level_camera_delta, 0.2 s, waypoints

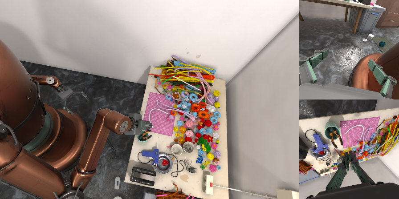R 40 809 215, 51 84 19, -1 -21 98, 3. L -464 1113 433, 66 54 -52, -64 4 -77, 138. Camera 1437, 5 91 42, 100 -6 0

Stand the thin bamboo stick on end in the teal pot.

R480495495491485483497 L500499500500500500500
